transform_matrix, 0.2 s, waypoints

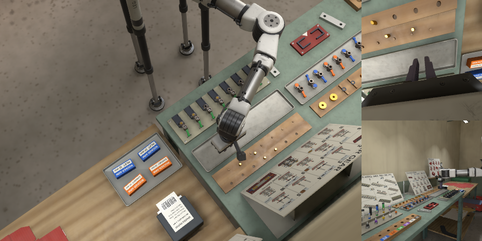R 797 -71 912, -2 0 -100, 22 -97 0, 16. Base. Camera 1161 -326 2236, -36 10 -93, 40 92 -5
matrix: 0.974 0.225 -0.016 0.797 0.225 -0.974 -0.004 -0.071 -0.017 0.001 -1.000 0.912; gripper: 0.016
base: 0.000 0.000 0.000

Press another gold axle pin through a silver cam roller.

matrix: 0.974 0.224 -0.008 0.847 0.224 -0.974 -0.002 -0.055 -0.008 0.000 -1.000 0.910
